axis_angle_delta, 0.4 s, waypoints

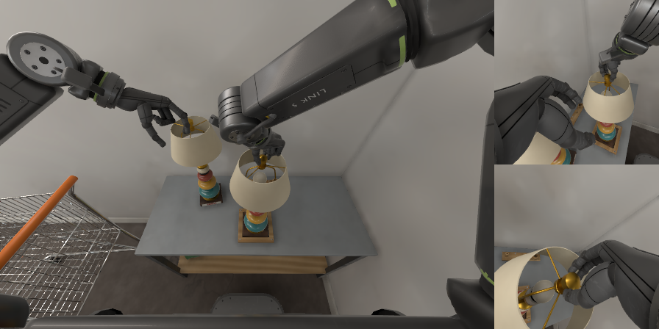R 447 -41 484, -1 0 -100, 74 -68 -1, 20, tips 12 22 104, 20 55 105, 5 55 105, -8 34 49, -18 34 44. L 430 167 575, -32 -36 -88, -75 67 -1, 47, tips 12 -9 105, 20 -69 105, 5 -69 105, -8 -34 55, -18 -32 50. Base. Head 0 48. Camera 133 2 807, 67 0 -74, 0 -100 0

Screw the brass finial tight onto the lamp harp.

right position: -0.1 0.1 0.1; rotation: -0.01 -0.01 -1.00 35.0; gripper: 0.6; thumb: 0.1 0.3 0.0; index: 0.0 -0.2 0.0; middle: 0.0 -0.1 0.0; ring: 0.1 0.0 0.0; little: 0.0 0.0 0.0
left position: 0.0 0.0 0.0; gripper: 4.7; thumb: 0.0 0.0 0.0; index: 0.0 0.1 0.0; middle: 0.0 0.0 0.0; ring: 0.0 0.0 0.0; little: 0.1 0.0 0.0
base: 0.0 0.0 0.0
